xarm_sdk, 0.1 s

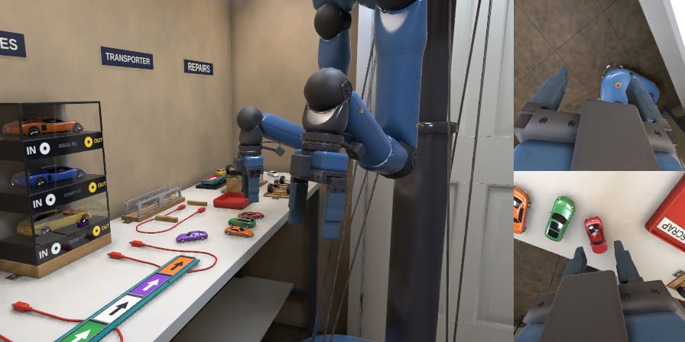R 357 -84 68, 0 -1 -100, 17 -99 1, 46. L 312 413 143, 13 11 -98, 29 -96 -7, 94. Base. Camera 485 1031 356, -13 -97 -19, -99 13 -1
right.set_servo_cartesian([357.0, -83.7, 67.9, 179.6, 0.1, 9.8])
right.set_gripper_position(414)
left.set_servo_cartesian([311.8, 413.5, 143.4, -175.9, -9.3, 16.0])
left.set_gripper_position(850)
base.move(0.0, 0.0, 0.0)

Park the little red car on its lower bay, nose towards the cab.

right.set_servo_cartesian([357.4, -81.3, 67.4, 180.0, 0.0, 10.2])
left.set_servo_cartesian([311.7, 413.2, 143.6, -175.9, -9.3, 16.0])
base.move(0.0, -0.1, 0.0)
